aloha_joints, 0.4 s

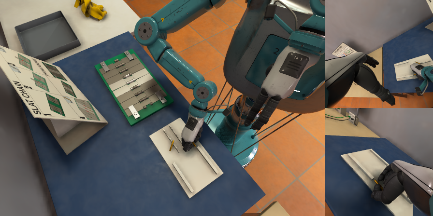R joints 44 50 -85 123 4 -70 102, 391 -160 2, 6 21 -97, 98 -20 2, 4, tips 18 33 106, 18 61 108, 6 43 74. L joints 101 -1 -76 117 67 -115 109, 341 -58 322, 0 0 -100, -100 0 0, 96, tips 15 12 123, 21 -106 124, 4 -106 125. Torso joints 373. Base. Camera 644 -133 702, -42 -26 -87, -50 87 -2
[1.770, -0.011, -1.323, 2.040, 1.176, -2.006, 1.896, 1.00, 0.015, 0.012, 0.123, 0.021, -0.106, 0.124, 0.004, -0.106, 0.125, 0.761, 0.869, -1.476, 2.143, 0.064, -1.226, 1.787, 0.04, 0.018, 0.033, 0.106, 0.018, 0.061, 0.108, 0.006, 0.043, 0.074, 0.373, 0.000, 0.000, 0.000]

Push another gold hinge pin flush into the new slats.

[1.770, -0.011, -1.323, 2.039, 1.176, -2.006, 1.895, 1.00, 0.015, 0.012, 0.123, 0.021, -0.106, 0.124, 0.004, -0.106, 0.125, 0.760, 0.869, -1.477, 2.140, 0.066, -1.223, 1.787, 0.00, 0.018, 0.037, 0.106, 0.019, 0.053, 0.108, 0.006, 0.043, 0.074, 0.373, 0.000, 0.000, 0.000]
